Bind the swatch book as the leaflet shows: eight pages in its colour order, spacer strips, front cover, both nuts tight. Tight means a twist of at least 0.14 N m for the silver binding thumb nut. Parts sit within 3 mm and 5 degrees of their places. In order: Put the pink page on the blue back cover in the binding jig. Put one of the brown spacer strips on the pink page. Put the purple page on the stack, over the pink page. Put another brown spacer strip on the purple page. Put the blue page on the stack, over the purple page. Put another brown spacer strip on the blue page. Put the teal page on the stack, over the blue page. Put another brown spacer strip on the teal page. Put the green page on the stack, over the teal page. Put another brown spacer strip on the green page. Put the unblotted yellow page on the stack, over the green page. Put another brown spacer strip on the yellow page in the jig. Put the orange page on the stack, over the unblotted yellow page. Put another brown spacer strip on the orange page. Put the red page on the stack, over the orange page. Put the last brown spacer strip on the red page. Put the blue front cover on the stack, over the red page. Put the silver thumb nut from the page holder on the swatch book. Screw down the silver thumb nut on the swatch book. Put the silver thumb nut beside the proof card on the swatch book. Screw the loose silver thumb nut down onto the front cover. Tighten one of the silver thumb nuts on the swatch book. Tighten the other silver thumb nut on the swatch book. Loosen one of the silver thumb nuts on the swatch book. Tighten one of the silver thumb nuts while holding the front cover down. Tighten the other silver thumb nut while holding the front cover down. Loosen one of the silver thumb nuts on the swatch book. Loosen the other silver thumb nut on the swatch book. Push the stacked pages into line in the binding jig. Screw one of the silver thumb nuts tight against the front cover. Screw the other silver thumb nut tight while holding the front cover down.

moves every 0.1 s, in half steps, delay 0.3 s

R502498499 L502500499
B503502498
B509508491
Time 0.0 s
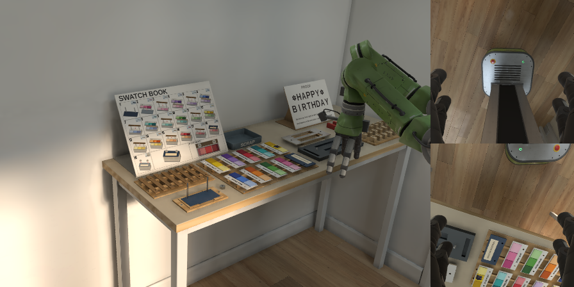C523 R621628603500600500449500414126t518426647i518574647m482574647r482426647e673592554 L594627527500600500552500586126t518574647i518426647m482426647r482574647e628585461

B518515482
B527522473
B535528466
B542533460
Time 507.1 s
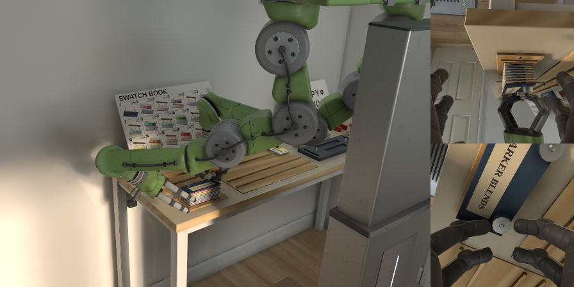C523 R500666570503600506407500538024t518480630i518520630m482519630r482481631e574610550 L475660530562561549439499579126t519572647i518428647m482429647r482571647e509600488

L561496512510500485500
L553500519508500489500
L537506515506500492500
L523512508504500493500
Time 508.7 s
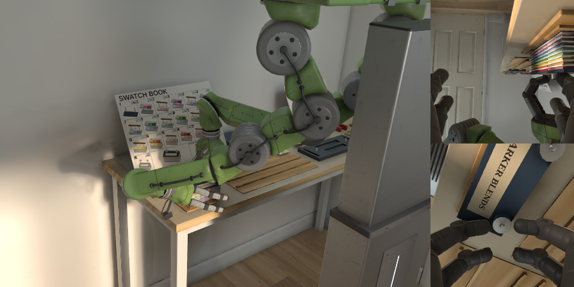C523 R500666570503600506407500538024t518480630i518520630m482519630r482481631e574610550 L498659531571540557437500578126t518571647i518428647m482429647r482571647e522600486

L504506500498500499500
L504506500
L505506498t503501500
L505506498
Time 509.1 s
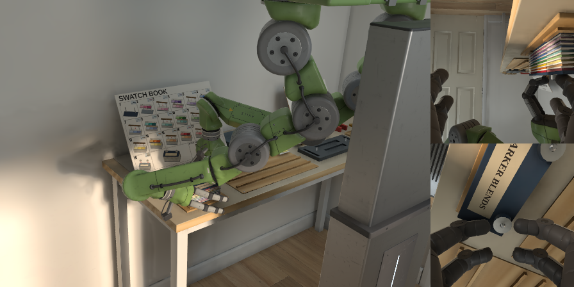C523 R500666570503600506407500538024t518480630i518520630m482519630r482481631e573610550 L497660531571540558437499578126t517571646i518428647m482429647r482571647e522601486

L504508500t504501500
hold
Lt505501500
hold
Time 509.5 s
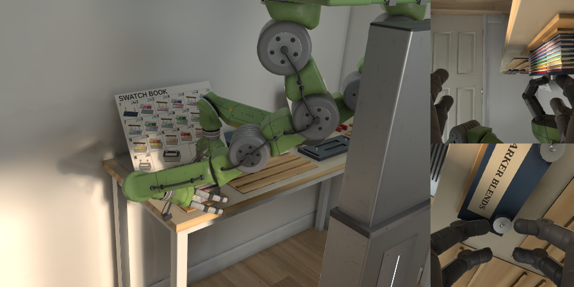C523 R500666570503600506407500538024t518480630i518520630m482519630r482481631e573610550 L497660531571540558437498578126t516571646i518428647m482429647r482571647e522601485

L504508500
Lt506502500
hold
Lt507502500
L504508500t507502499
Lt508502499
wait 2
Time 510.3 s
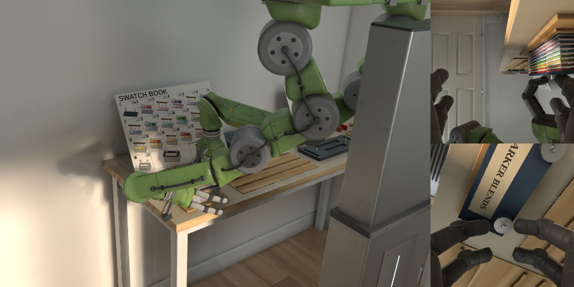C523 R500666569503600506407500538024t518480630i518520630m482519630r482481631e573610550 L497660531570540559437496578126t517571647i518428647m482429647r482571647e522602485

R499500502
R498500504t500502500i500497500m500498500r500503499 Lt508503498
Rt500505500i500495500m500496500r500505499
Rm500496500r500505500
Rt500504500i500495500m500496500r500505500 L503508499
Rt500503500i500500501m500496500r500505500
Rt500498500m500496500r500505500
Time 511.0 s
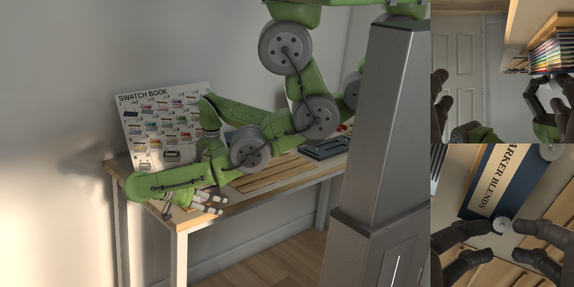C523 R500666570503600506407500538020t518482630i518518630m482518630r482483630e573609550 L498660531570540559437495578126t518571647i518428647m482429647r482571647e522602485

Ri500501499m500496500r500505500 Lt507503499
Ri500500499m500496500r500505500
Rm500496500r500505500 Lt507504499
Rm500495500r500505500
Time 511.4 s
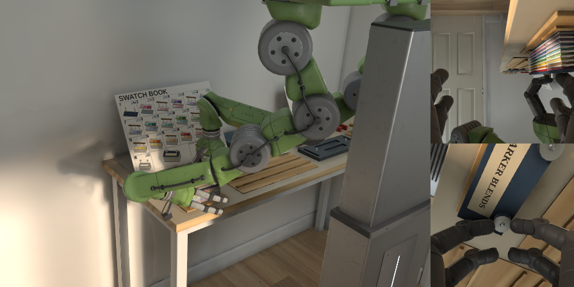C523 R500665570503600506407500538015t518485631i518516631m482513630r482489630e573609550 L498660531570540559437496578126t519571647i518428647m482429647r482571647e522601485

Rm500495500 Lt507504498
Rt500502500m500498500r500501500 L503508499
Rt500507497i500491496m500493495r500508494
Rt500513494i500483491m500485489r500516488 Lt507504498
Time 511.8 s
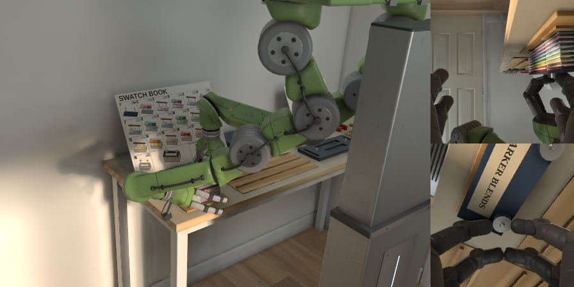C523 R500666570503600506407500538018t518483630i518517630m482509630r482494631e573609550 L497660531570540559437495578126t519571647i518428647m482429647r482571647e522601485

Rt500515491i500478486m500479484r500521483
Rm500481486r500520485 Lt506505498
Rt500515491i500477486m500479485r500522484
hold
hold
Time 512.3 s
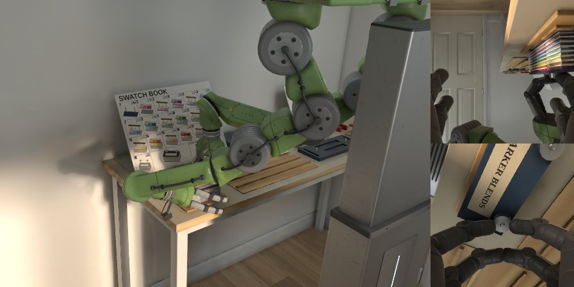C523 R500666570503600506407500538013t518486630i518515630m482506629r482496629e573609550 L498660531570540559437496578126t519571647i518428647m482429647r482571647e522601485

Ri500477485m500479485
R499502502
R496504503
hold
Lt505505498
hold
Lt505504498
